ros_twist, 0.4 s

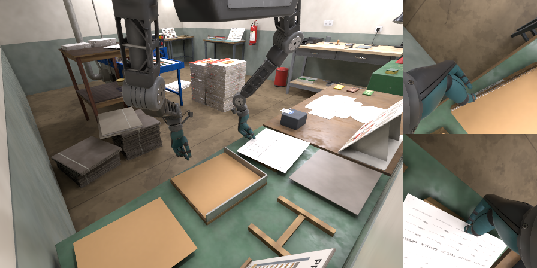R 136 -326 854, -82 -10 -57, 57 -3 -82, 0, tips 15 37 125, 16 55 126, 7 44 74, -10 40 66. L 211 55 880, -82 7 -57, -57 -4 82, 7, tips 15 -31 124, 16 -62 125, 6 -44 74, -10 -40 66. Base. Camera -438 484 1465, 67 -53 -51, -64 -77 -4

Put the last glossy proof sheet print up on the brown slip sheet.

right_twist: {linear: {x: -0.003, y: 0.000, z: 0.027}, angular: {x: 0.00, y: 0.00, z: 0.00}}
right_gripper: {position: 0.000}
right_thumb: {thumb_x: 0.001, thumb_y: 0.014, thumb_z: -0.003}
right_index: {index_x: 0.001, index_y: -0.007, index_z: -0.004}
right_middle: {middle_x: 0.000, middle_y: 0.000, middle_z: 0.000}
right_ring: {ring_x: 0.000, ring_y: 0.000, ring_z: 0.000}
left_twist: {linear: {x: -0.015, y: 0.208, z: -0.012}, angular: {x: 0.00, y: 0.00, z: 0.00}}
left_gripper: {position: 0.007}
left_thumb: {thumb_x: 0.000, thumb_y: 0.000, thumb_z: 0.000}
left_index: {index_x: 0.000, index_y: 0.000, index_z: 0.000}
left_middle: {middle_x: 0.000, middle_y: 0.000, middle_z: 0.000}
left_ring: {ring_x: 0.000, ring_y: 0.000, ring_z: 0.000}
cmd_vel: {linear: {x: 0.000, y: 0.000}, angular: {z: 0.000}}
